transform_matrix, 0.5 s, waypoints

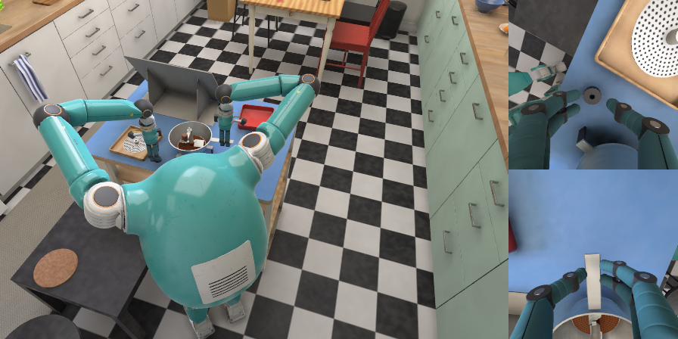R 330 -251 86, 1 1 -100, -82 58 0, 16, tips 0 -17 144, 12 16 146, -12 16 146. L 430 28 43, -1 0 -100, 94 -34 -1, 37, tips 0 28 145, 12 -26 147, -12 -27 147. Base. Camera -565 132 1031, 56 -33 -76, -47 -88 3
right matrix: -0.576 -0.818 0.006 0.330 -0.818 0.576 0.007 -0.251 -0.010 -0.001 -1.000 0.086; gripper: 0.016; thumb: 0.000 -0.017 0.144; index: 0.012 0.016 0.146; middle: -0.012 0.016 0.146
left matrix: 0.339 0.941 -0.009 0.430 0.941 -0.339 -0.003 0.028 -0.006 -0.008 -1.000 0.043; gripper: 0.037; thumb: 0.000 0.028 0.145; index: 0.012 -0.026 0.147; middle: -0.012 -0.027 0.147
base: 0.000 0.000 0.000

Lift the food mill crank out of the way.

right matrix: -0.563 -0.827 0.007 0.330 -0.827 0.563 0.006 -0.252 -0.009 -0.002 -1.000 0.087; gripper: 0.001; thumb: 0.000 0.012 0.129; index: 0.012 -0.007 0.135; middle: -0.012 -0.007 0.135
left matrix: 0.440 0.898 -0.006 0.426 0.898 -0.440 -0.005 0.019 -0.007 -0.003 -1.000 0.143; gripper: 0.033; thumb: 0.000 0.025 0.146; index: 0.012 -0.024 0.147; middle: -0.012 -0.024 0.147
